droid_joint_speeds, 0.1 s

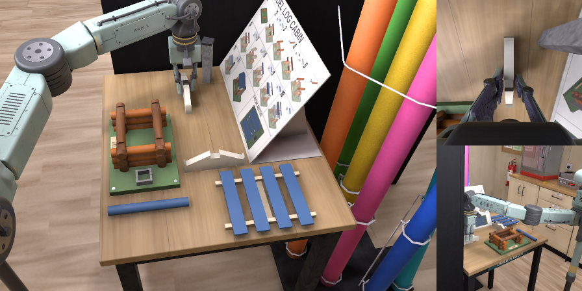R joints -86 98 91 56 -97 -93 -63, 574 568 44, 0 1 -100, 100 7 0, 24. Torso joints 618. Base. Camera 569 -360 773, 8 68 -73, 100 -8 3

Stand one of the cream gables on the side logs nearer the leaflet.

[0.00, 0.00, 0.00, 0.00, 0.00, 0.00, 0.00, 1.00, 0.000, 0.000, 0.000, 0.00]
